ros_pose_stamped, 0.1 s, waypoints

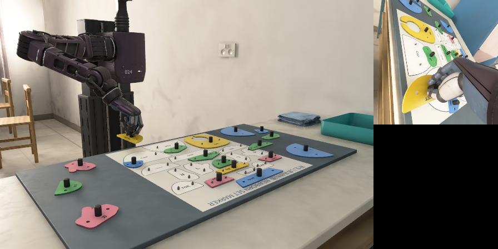R 471 -282 78, 0 0 -100, 80 60 0, 8, tips 13 28 104, 20 46 106, 5 50 105, -8 34 51, -18 34 46. Base. Camera 1275 -868 333, -67 71 -23, 73 69 0
pose: {position: {x: 0.4715, y: -0.2819, z: 0.0778}, orientation: {x: 0.447, y: 0.895, z: 0.000, w: 0.000}}
gripper: {position: 0.0076}
thumb: {thumb_x: 0.0127, thumb_y: 0.0276, thumb_z: 0.1044}
index: {index_x: 0.0196, index_y: 0.0461, index_z: 0.1055}
middle: {middle_x: 0.0049, middle_y: 0.0496, middle_z: 0.1049}
ring: {ring_x: -0.0081, ring_y: 0.0344, ring_z: 0.0510}
little: {little_x: -0.0180, little_y: 0.0339, little_z: 0.0461}
base: {forward: 0.0000, left: 0.0000, turn_left: 0.000}

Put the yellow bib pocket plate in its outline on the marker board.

pose: {position: {x: 0.4711, y: -0.2770, z: 0.0774}, orientation: {x: 0.399, y: 0.917, z: 0.000, w: 0.000}}
gripper: {position: 0.0000}
thumb: {thumb_x: 0.0130, thumb_y: 0.0315, thumb_z: 0.1035}
index: {index_x: 0.0196, index_y: 0.0445, index_z: 0.1053}
middle: {middle_x: 0.0057, middle_y: 0.0485, middle_z: 0.1049}
ring: {ring_x: -0.0081, ring_y: 0.0340, ring_z: 0.0513}
little: {little_x: -0.0178, little_y: 0.0334, little_z: 0.0466}
base: {forward: 0.0001, left: -0.0001, turn_left: 0.000}
